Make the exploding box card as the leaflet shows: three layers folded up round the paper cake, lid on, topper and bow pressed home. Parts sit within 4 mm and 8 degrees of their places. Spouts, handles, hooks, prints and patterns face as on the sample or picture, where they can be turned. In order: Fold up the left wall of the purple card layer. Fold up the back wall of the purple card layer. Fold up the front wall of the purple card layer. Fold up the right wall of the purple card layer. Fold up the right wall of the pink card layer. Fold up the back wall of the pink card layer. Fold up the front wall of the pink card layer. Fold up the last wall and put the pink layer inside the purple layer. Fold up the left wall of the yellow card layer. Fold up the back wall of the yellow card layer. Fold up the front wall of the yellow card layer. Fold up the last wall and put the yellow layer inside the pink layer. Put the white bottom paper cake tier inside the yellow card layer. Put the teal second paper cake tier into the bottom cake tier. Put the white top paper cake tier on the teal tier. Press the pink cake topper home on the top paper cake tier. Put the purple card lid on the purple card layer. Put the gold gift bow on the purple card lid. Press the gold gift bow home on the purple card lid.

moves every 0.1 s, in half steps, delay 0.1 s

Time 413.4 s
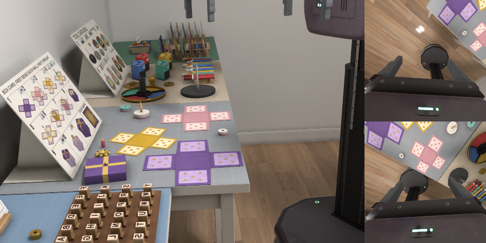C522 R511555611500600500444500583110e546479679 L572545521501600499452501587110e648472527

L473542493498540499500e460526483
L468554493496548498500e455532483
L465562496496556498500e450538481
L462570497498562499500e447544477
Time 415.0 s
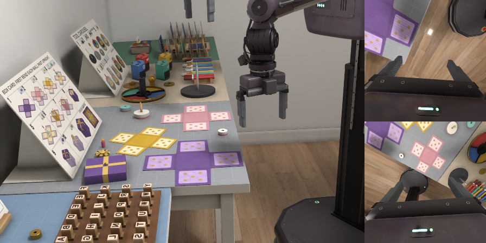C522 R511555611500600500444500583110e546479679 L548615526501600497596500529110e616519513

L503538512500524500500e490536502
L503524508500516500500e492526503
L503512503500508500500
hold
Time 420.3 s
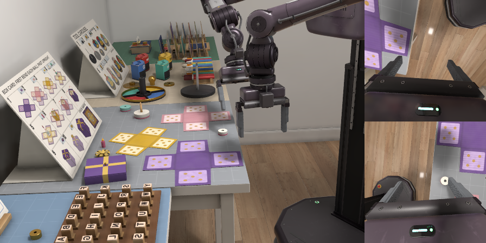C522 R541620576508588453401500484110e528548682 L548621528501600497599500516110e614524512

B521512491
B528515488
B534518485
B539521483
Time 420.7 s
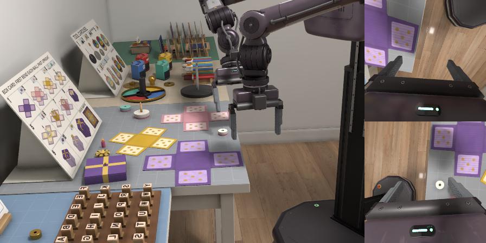C522 R534620570506588453401500487110e523549674 L540621520501600497599500513110e604524502

B543523482
B545524481
B545525480
B545525480
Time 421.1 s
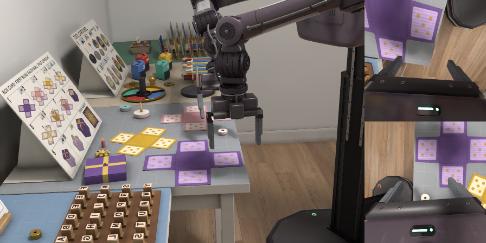C522 R520620557504588453400500493110e516548662 L524621507501600497600500508110e586524485

B544523481
B541521482
B536520484
B530517487
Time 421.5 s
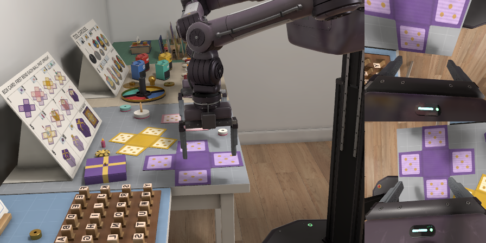C522 R506620545501588453400500498110e508548651 L507622496500600497600500502110e569524470

B524513490
B517509492
B509505495
hold
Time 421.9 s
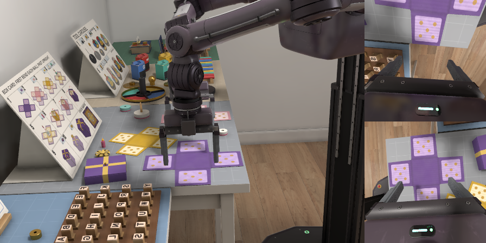C522 R499620539500588453400500501110e505548646 L498622490500600497600500499110e561524464

hold
hold
hold
hold
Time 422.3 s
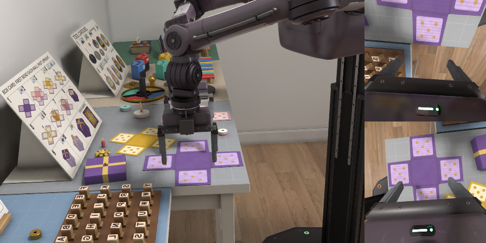C522 R499620540499588453400500501110e505548646 L498621491500600497600500499110e561524464

hold
hold
hold
R504504499500500500460 L505500503500500500460
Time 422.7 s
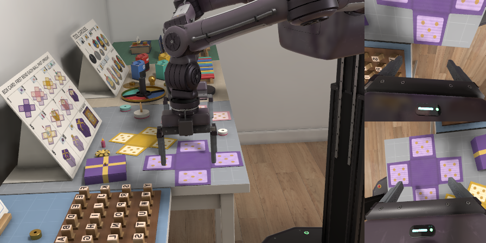C522 R499620540500588453400500501110e505548646 L498621490500600497600500499110e561524464

R503512497500500500460 L505506505500500500460
R503524495500500500460 L506512510500500500460
R504534493500500500460 L509516514
R506538493500500500466 L510516517
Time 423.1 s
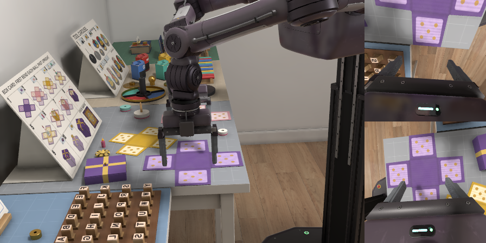C522 R499624539500588453400501501081e505551645 L499623492500600497600500499109e560526465

R506538493 L510516519500500500460
R506536493 L510516519500500500460
R506536493 L510516517500500500460
R505536495 L510512510500500500460
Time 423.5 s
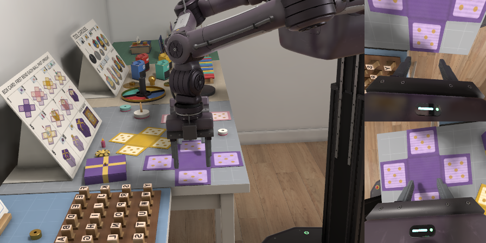C522 R500633537500588453400501501055e505555642 L500627496501600497600499499053e559528466

R503532497 L507508506500500502460
R502522499 L503504503500500502468
R502512500
R502504500
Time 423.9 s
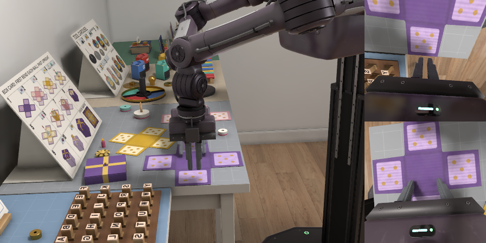C522 R500639536500588453400501501055e506557642 L501629497500600497600500499000e559529466

hold
hold
hold
R505504505
R506504512
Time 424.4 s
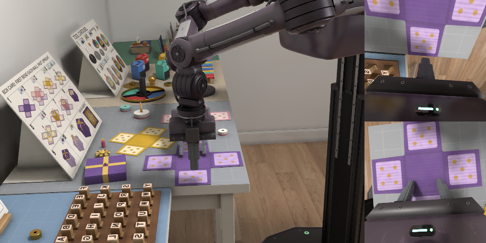C522 R500639537500588452400500501055e506557642 L501629497500600497600500499000e559529466

R508504520
R510504527
R511504525
R508504518
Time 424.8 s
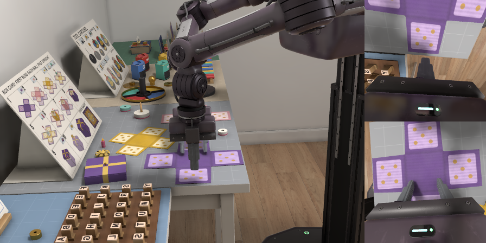C522 R501639540499588452400500501055e508557646 L501629497500600497600500499000e559529466

R506504512
hold
hold
R502504500502502500500 L501514496
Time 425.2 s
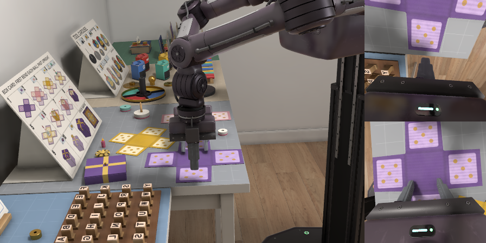C522 R502639541500588452400500501055e508557647 L501629497500600497600500499000e559529466

R502506499502504500500 L497532493500502500500
L497546493
L497550495500502500500
L499538498
